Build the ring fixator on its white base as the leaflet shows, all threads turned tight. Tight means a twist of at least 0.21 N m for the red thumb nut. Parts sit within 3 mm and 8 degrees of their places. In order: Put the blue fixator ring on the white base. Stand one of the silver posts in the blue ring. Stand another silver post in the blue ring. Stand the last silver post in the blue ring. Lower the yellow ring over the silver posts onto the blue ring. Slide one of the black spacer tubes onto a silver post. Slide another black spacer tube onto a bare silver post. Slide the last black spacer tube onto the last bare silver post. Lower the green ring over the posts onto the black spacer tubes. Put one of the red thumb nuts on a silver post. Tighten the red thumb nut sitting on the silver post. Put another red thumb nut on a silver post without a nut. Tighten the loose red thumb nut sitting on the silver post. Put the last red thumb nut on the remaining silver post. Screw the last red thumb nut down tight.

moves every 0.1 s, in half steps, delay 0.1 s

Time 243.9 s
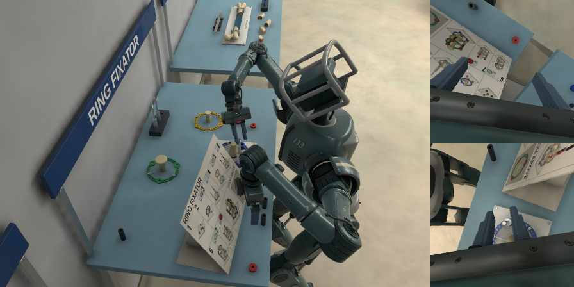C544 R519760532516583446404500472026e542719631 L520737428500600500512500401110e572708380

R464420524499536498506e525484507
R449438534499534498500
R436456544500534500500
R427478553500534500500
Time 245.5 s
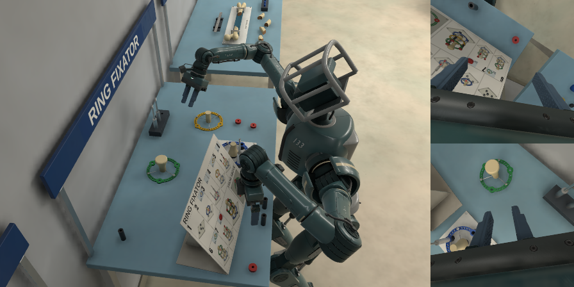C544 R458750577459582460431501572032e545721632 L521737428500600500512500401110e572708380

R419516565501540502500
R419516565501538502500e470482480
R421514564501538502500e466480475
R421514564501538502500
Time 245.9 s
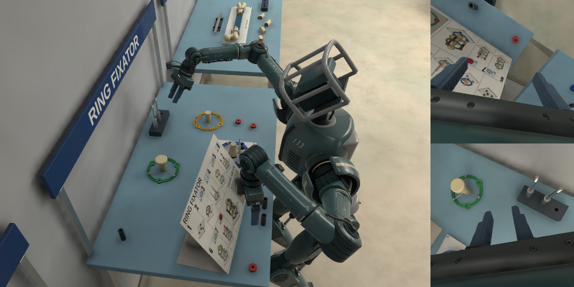C544 R440754591450582473454501589032e538718628 L520737428500600500512500401110e572708380

R422514563501538502500
R424514561501538502500e449502467
R428514556501534502500e450504465
R446512542501526502500
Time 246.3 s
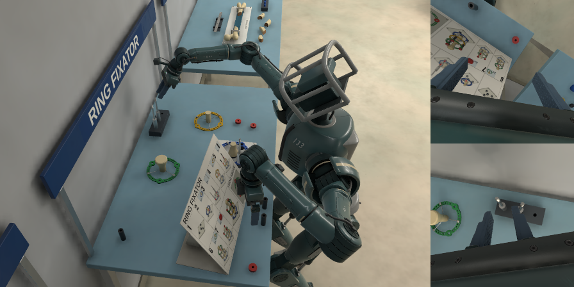C544 R424757604444582488480501598032e528718621 L520737428500600500512500401110e572708380

R466506527501516502500
R483502511500508500500
R494500502
hold
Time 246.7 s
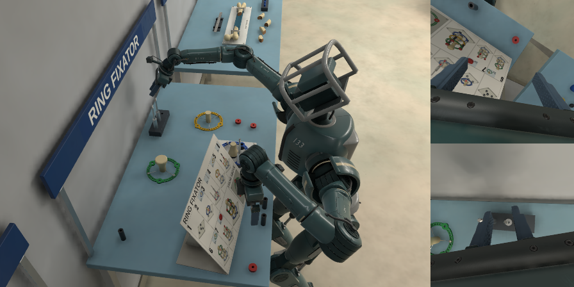C544 R417758609443582493490501600032e524718617 L520737428500600500512500401110e572708380

hold
R502512499
R501528497
R500552500
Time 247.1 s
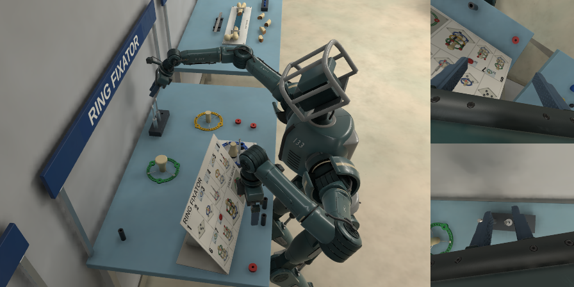C544 R418762609443582494490501599032e524719618 L521737428500600500512500401110e572708380

R500568500499500503500
R500576500
R500570500500500500486
R500552500
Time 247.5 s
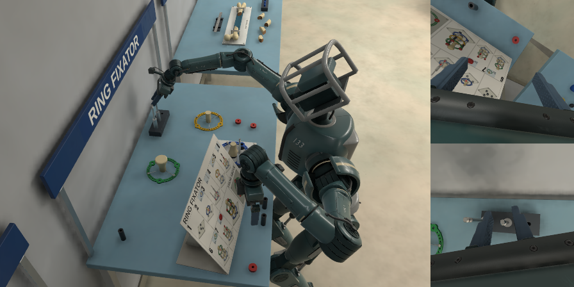C544 R418777609443582493490501600025e524724620 L520737428500600500512500401110e572708380

R500532500
R500514500
hold
hold
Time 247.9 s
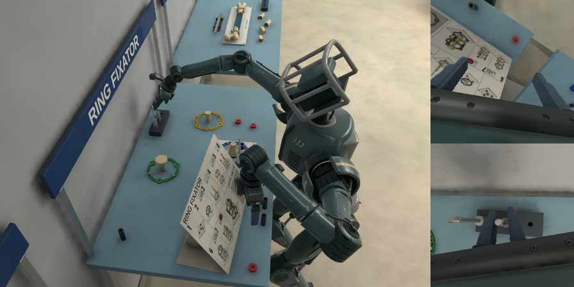C544 R418780609442582493490501600018e524726620 L520737428500600500512500401110e572708380

R500500500500500500482
hold
hold
hold
hold
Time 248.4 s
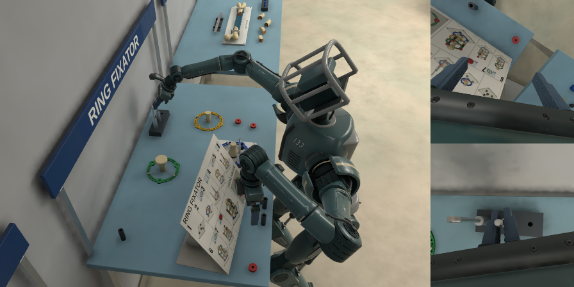C544 R418780609442581493490501600007e524726620 L520737428500600500512500401110e572708380

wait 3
R502484499
R502466499
R503442497
R510430492500496500500
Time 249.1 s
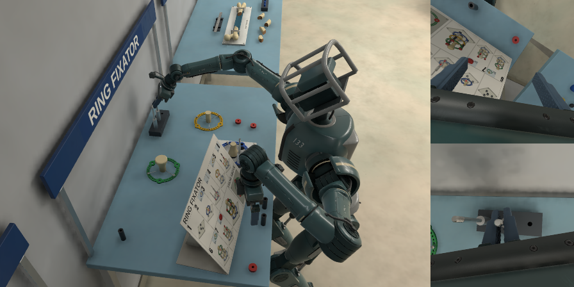C544 R418776609443582493490501600007e524724620 L520737428500600500512500401110e572708380

R526434478500484500500e522474510
R542448465500470500500
R563464448500458500500
R580480433500450500500
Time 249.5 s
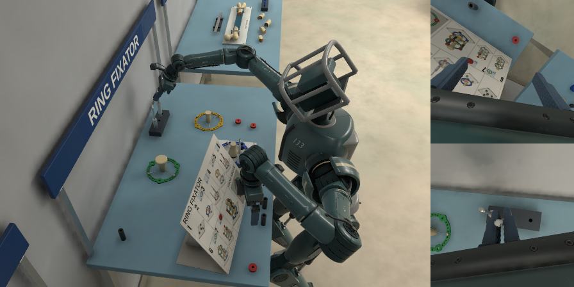C544 R424763603444581485475501597007e531720624 L520737428501600500512500401110e572708380

R589494428500446500500
R593502426499446498500
R593508426499446498500
R593510426500444500500
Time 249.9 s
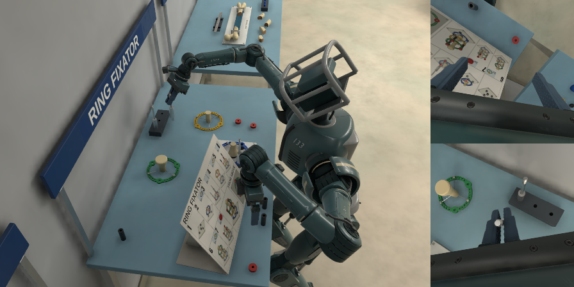C544 R444761588453581466441500581007e541725631 L520737428500600500512500401110e572708380

R593512426500444500500
R595512427499444498500
R595512427499444498500
R596510429499444498500e513502505
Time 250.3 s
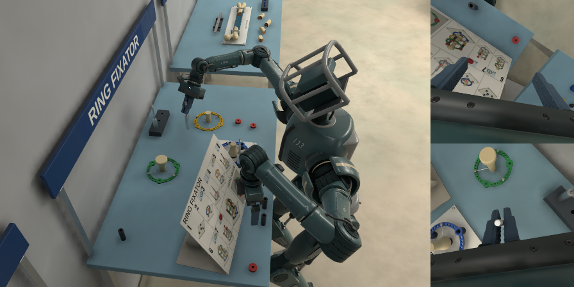C544 R466764571473582449411500546007e547729634 L520737428501600500512500401110e572708380

R596510429499446498500
R596510429499446498500
R593512432500446500500
R587510439500450500500
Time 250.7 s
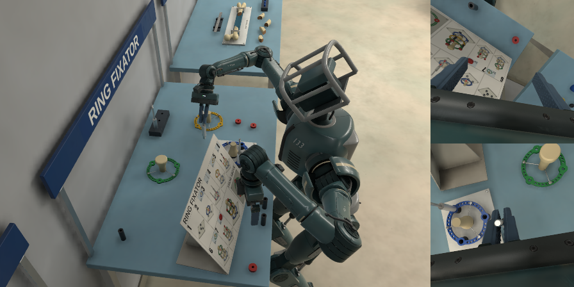C544 R484766558492582443401500513007e548729635 L520737428500600500512500401110e572708380

R566508455499462498500
R542504471499476498500
R520502485
R505500496500496500500
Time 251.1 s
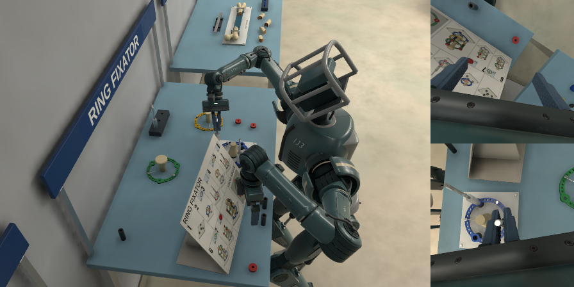C544 R497767550507582443401500488007e546729634 L520737428500600500512500401110e572708380

hold
hold
R500512500500502500500
R500526500
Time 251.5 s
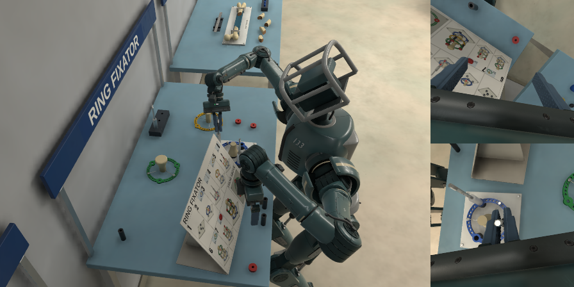C544 R496768549507582443401500488007e546729634 L520737428500600500512500401110e572708380

R498534501
R498534501
R500534500
R501536502
